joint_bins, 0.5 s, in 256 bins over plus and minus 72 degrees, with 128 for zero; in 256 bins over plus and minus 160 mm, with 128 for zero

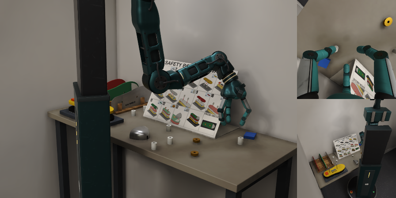R joints -7 2 108 -34 -84 -140, 424 -35 160, -6 -12 -99, -77 64 -3, 63, tips 0 -40 152, 34 20 153, -34 20 153. Torso joints 776. Base. Camera -245 -1390 662, 23 94 -27, 97 -24 0

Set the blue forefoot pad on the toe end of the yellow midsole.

134 147 92 165 163 90 113 128 128 128 128 128 128 128 128 128 128 128 128 128
